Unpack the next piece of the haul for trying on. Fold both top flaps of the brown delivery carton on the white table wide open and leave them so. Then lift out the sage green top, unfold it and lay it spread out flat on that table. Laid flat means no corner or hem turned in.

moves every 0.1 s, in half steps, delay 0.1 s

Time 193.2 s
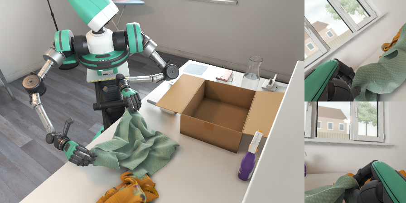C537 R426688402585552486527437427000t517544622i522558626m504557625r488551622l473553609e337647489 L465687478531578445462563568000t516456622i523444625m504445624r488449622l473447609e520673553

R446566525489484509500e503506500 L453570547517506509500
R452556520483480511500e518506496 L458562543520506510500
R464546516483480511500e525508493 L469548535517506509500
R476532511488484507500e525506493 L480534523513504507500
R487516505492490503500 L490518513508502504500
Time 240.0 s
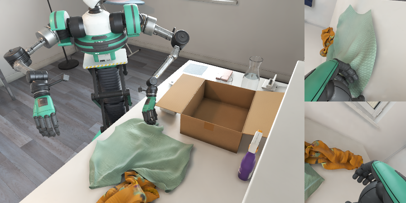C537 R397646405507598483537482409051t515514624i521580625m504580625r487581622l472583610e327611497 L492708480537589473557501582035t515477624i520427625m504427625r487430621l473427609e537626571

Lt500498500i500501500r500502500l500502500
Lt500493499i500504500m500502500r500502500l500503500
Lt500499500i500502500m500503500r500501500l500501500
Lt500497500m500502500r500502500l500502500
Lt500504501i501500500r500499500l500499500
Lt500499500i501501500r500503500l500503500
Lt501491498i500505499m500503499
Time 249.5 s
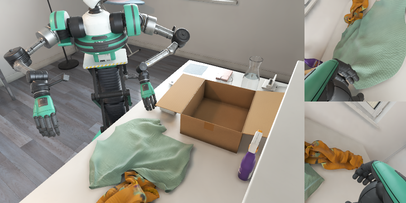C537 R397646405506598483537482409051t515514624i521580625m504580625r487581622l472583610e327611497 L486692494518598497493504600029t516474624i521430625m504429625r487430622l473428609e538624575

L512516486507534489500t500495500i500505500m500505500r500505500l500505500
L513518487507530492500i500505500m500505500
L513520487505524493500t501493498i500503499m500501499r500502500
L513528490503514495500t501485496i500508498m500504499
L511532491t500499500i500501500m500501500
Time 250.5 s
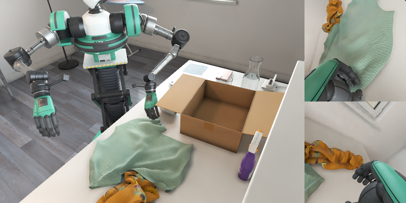C537 R397646405506598483537482409051t515514624i521580625m504580625r487581622l472583610e327611497 L492706488526597498524496597013t515466624i521439625m504438625r487437622l473435609e537626573

hold
Lt500501500
L500500500
hold
L498502504i500499501
L498504514501496502500i500498501
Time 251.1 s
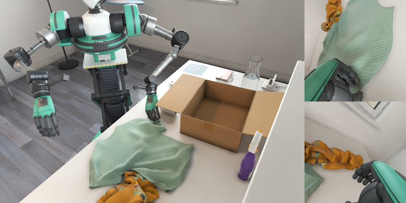C537 R397646405507598483537482409051t515514624i521580625m504580625r487581622l472583610e327611497 L493707487526596497524496597015t515468624i521439625m504437626r487437622l473435609e537627573

L497504525501494504500
L496506534501492504500
L493506536501490504500
L491506537501488504500
L491506537502488506500
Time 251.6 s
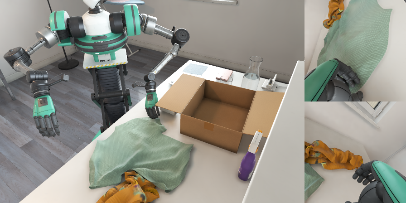C537 R397646405507598483537482409051t515514624i521580625m504580625r487581622l472583610e327611497 L491707494523597498518498598016t515468624i521437626m504437626r487437622l473435609e538625576

L490506539504490505500
L488506537504490505500i500501500
L487506535504490505500
L489498529502492503500
L491480517i501501499
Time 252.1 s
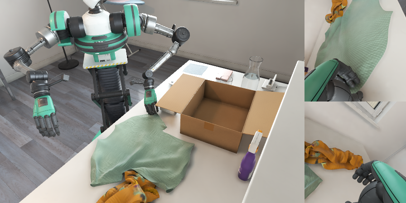C537 R397646405507598483537482409051t515514624i521580625m504580625r487581622l472583610e327611497 L489708502519598501509497600016t515468624i521437626m504437626r487437622l473435609e539624579

L491456505501496502500t500502500i501499499m500498499r500498500l500498500
L488432497498488504500m500498500
L482426494498478507500t500505500i500495500m500496500r500496500l500496500e507480489
L479434489496470511500m500496500r500496500l500496500e500496484
L479446486496466511500t500505500i499495500m500496500r500496500l500496500
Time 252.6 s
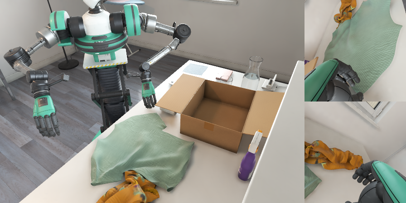C537 R397646405506598483537482409051t515514624i521580625m504580625r487581622l472583610e327611497 L485694503515599502497498600022t515472624i521435625m504434625r487434622l473432609e540619579

L477452487497464512500t500505500i500495500m500495500r500495500l500495500
L477452487495464514500
L479454489494466512500t500505500i500495500m500495500r500495500l500495500
L481460489497470510500m500496500
L485472491498476507500t500504500i500497500m500496500r500497500l500497500
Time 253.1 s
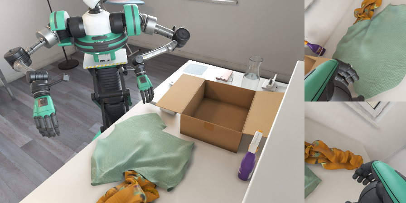C537 R397646405506598483537482409051t515514624i521580625m504580625r487581622l472583610e327611497 L479682500503600501467500594036t515478624i521427625m504427625r487427622l473425609e538624575

L491482495498486504500m500498500r500498500
L496492498498494501500
hold
hold
L501482492505504503500t501502500i500498500m500499500r500499500l499498500
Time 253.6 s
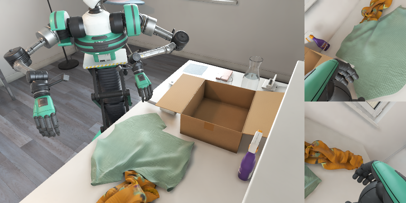C537 R397646405506598483537482409051t515514624i521580625m504580625r487581622l472583610e327611497 L477679499500600500458500591041t514481624i521425625m504425625r487424622l473423609e536628572

L501460482511508504500t501503500i500497500m500497500r500497500l499497500
L502436470517512505500t500504500i500496500m500496500r500496500l500496500
L503420465519516508500
L510408461519518508500t500505500i500495500m500495500r500495500l500495500
L520404464515516506500t500502500i500498500m500498500r500498500l500498500
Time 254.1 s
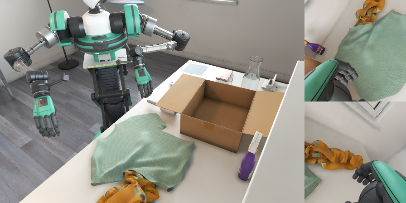C537 R397646405506598483537482409051t515514624i521580625m504580625r487581622l472583610e327611497 L478665493496599512467487594049t515485624i521421625m504421625r487421622l473419609e537625567

L532404470511514504500t500507500i500493500m500493500r500493500l500493500e506466472
L539406472507514502500t500502500i500498500m500498500r500498500l500498500
L541412475503514500500t500507500i500493500m500494500r500494500l501497500
L537422479501512502500t500502500i500499500m500499500r500499500l500501500
L528440483503508500500t500506500i500494500m500494500r500494500l499493498
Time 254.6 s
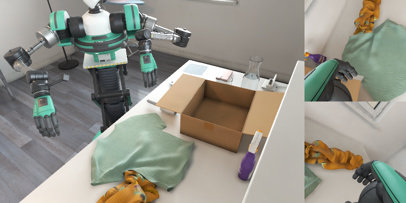C537 R397646405506598483537482409051t515514624i521580625m504580625r487581622l472583610e327611497 L486641486496598520480480596063t515492624i521414625m504414625r487414622l473414610e538618560

L519458488503506500500l499494498
L509480495
L504492499
hold
L500500500
L500504497t500498500i500502500m500502500r500502500l500502501
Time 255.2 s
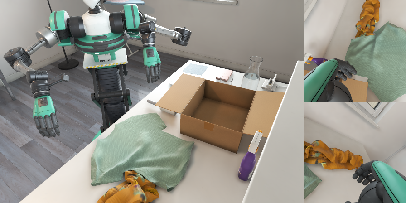C537 R397646405506598483537482409051t515514624i521580625m504580625r487581622l472583610e327611497 L490633484496598521484479596072t515497624i521410625m504409625r487409622l472407608e538616557

L509516485499498498500
L518532471497496500500t500496500i500504500m500502500l500502501
L527552451496492498500t500498500i500502500r500505500l500504501
L536566436495490497500t501492500i500505500m500502499r500507500l500506500
L540576428495490497500t500497500i500503500m500502500r500501500l500501500
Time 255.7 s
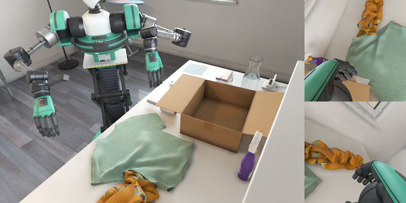C537 R397646405507598483537482409051t515514624i521580625m504580625r487581622l472583610e327611497 L493640478496598520481480596066t515494624i521413625m504411625r487412622l473411609e537618557

L543578425495490497500t500495500i500506500m500507500r500504500l500503499
L543578425493488495500t500496500i500506500m500511500r500505500l500503500
L543578425492488496500t500493500i500508500m500512500r500508500l500506500
L542578427492488496500t500490500m500510500r500506500l500509500
L543578425492488496500t500489500i500506500r500507500l500510500
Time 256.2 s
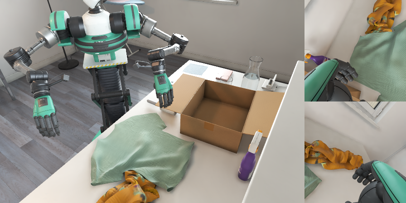C537 R397646405506598483537482409051t515514624i521580625m504580625r487581622l472583610e327611497 L504659458497599516471484594049t515486624i521421625m504423625r487420622l473418610e532625551

L542578424493488495500t500491500m500505500l500509500
L542578424493490495500t500496500i500506500m500505500r500507500
L542580427493490495500t500498500i500510500m500505500r500506500l500504500
L540580431492490496500t500497500i500510500m500505500r500506500l500505500e455512452
L536588442493492498500i500504500m500505500r500506500l500505500e453510453
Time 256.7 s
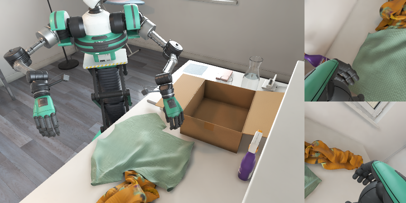C537 R397646405506598483537482409051t515514624i521580625m504580625r487581622l472583610e327611497 L515680439499599511462489592028t515475624i521431625m504432625r487430622l473430610e522631540

L531594453t500496500i500503500m500504500r500505500
L524590469496498498500t500496500m500503500
L517574479t500498500i500501500m500501500
L509554488t500492498i499504499m500503499
L502536496t500499500i500501500m500501500
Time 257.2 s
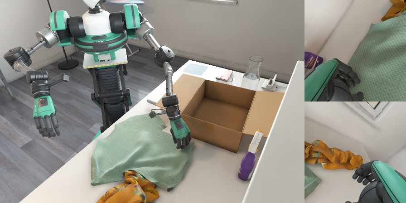C537 R397646405506598483537482409051t515514624i521580625m504580625r487581622l472583610e327611497 L522702428499600509458492590017t515470624i521438625m504438625r487437622l473435610e510634530

L503522508t500497500i500501500m500501500r500505500l500506500
L505516516t500502501i500498501m500499501r501500500l500501500
L510508523m500499500r500499500
L509506528
L512506531i500499500
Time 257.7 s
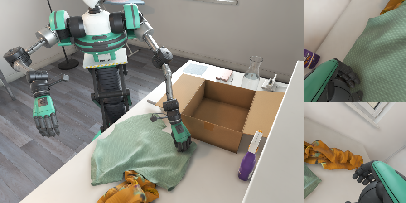C537 R397646405507598483537482409051t515514624i521580625m504580625r487581622l472583610e327611497 L523708430500600507458493591014t515468624i521439625m504438625r488438622l473437610e509636531

L509506528
L506506521
hold
hold
hold
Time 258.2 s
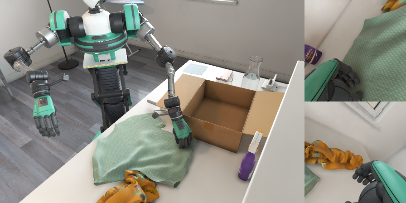C537 R397646405507598483537482409051t515514624i521580625m504580625r487581622l472583610e327611497 L525708435500600507458494590015t515468624i521438625m504438625r487437622l473436610e514637536

hold
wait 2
L498486501t500502500i500498500m500498500r500498500l500498500
L496462501t500503500i500496500m500497500r500497500l500497500
L493430501503498500500t500508500i500491500m500492500r500493500l500492500
L487410500501496502500t500503500i500498500m500498500r500498500l499497500
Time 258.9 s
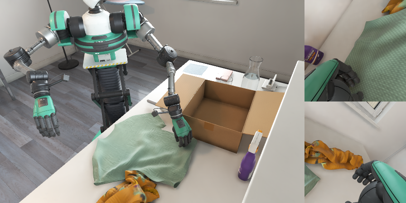C537 R398646405506598483537482409051t515514624i521580625m504580625r487581622l472583610e327611497 L524703435500600508458493590020t515470624i521435625m504436625r487435622l473433610e515637537

L479398506500494500500t500507500i500495500m500494500r500494500l499494500e531472511
L471398512500492503500t500503500i500499500m500498500r500498500l500498500
L468398517500490503500t500508500i500493500m500492500r500492500l500492500
L465398517500488503500t500502500i500498500m500498500r500498500l500498500
L464400518500486503500t500506500i500494500m500494500r500494500l500494499
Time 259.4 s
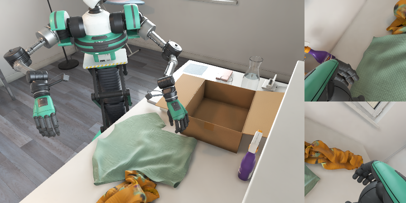C537 R397646405507598483537482409051t515514624i521580625m504580625r487581622l472583610e327611497 L518677438498600507452493587037t515479624i521427625m504427625r487427622l472424610e522631540

L463402521501486504500t500502500i500498500m500498500r500498500l500498499
L462404532501488504500t500507500i500493500m500493500r500493500l500493500
L460412544501488502500t500502500i500498500m500498500r500498500l500498500e517476505
L460422559501488502500t500507500i500494500m500494500r500494500l500494500
L458434573501490502500t500502500i500498500m500498500r500499500l500499500
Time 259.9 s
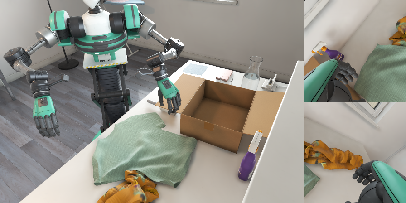C537 R397646405507598483537482409051t515514624i521580625m504580625r487581622l472583610e327611497 L508654446496600506442493581048t515485624i521421625m504421625r487421622l472419609e526626541

L459444583501490502500t500507500i500493500m500493500r501493500l500494500
L458450586503490500500t500502500i500498500m500498500r501498500l500499500
L462454581503490500500t500507500i500494500m500494500r500493499l500494499
L464460574501492502500t500502500i500498500m500498500r500498499l500498500e516480518
L472470558501494502500t500507500i500493500m500493500r500493500l500496499e520470515
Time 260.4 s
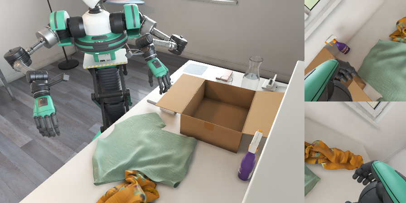C537 R397646405507598483537482409051t515514624i521580625m504580625r487581622l472583610e327611497 L498640467495600505435493576062t515492625i521414625m504414625r488414622l472412609e530624547

L482478539t500511500i500489500m500489500r500490500l500494498e517468509
L492490519t500514500i500486500m500486500r500486500l500490496e508484504
L498496507l500492497e503494500
Ll500495498e500498500
L498500501501500502500l500497499
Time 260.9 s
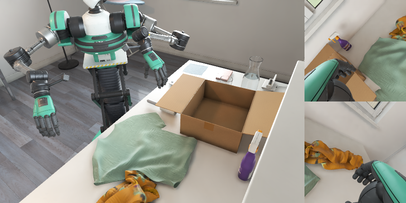C537 R397646405507598483537482409051t515514624i521580625m504580625r487581622l472583610e327611497 L495636474495600506434492574093t515507625i521399625m504400625r488399622l472401605e534618549

hold
L500500500
hold
hold
hold
hold
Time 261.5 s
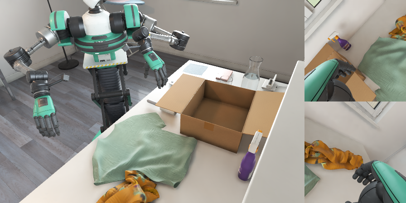C537 R397646405506598483537482409051t515514624i521580625m504580625r487581622l472583610e327611497 L495636474494600506434492574093t515507624i521399625m504399625r488398621l473400605e534618549

hold
hold
hold
hold
hold
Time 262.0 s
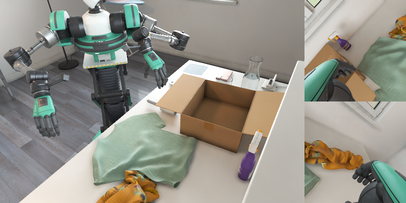C537 R397646405506598483537482409051t515514624i521580625m504580625r487581622l472583610e327611497 L495636474494600506434492574093t515507624i521399625m504399625r488398621l473400605e534618549

done
